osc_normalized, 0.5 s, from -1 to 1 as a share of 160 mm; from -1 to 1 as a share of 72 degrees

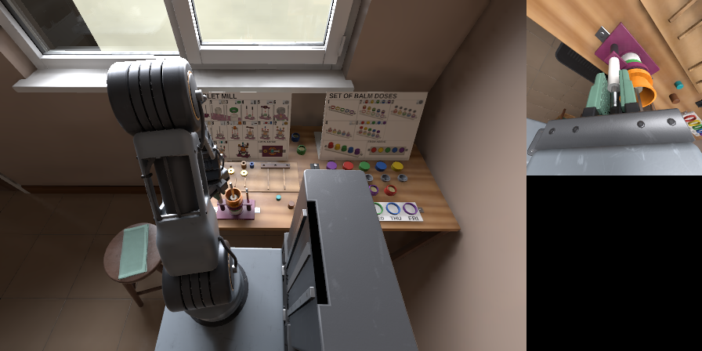R 112 -317 867, 0 0 -100, -57 -82 0, 17. Base. Head -89 54. Camera -59 94 1546, 1 -58 -81, -100 -2 0

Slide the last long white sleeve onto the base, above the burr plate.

[-0.001, -0.001, 0.056, 0.000, 0.000, 0.000, 0.28, 0.000, 0.000, 0.000, 0.000, 0.000]
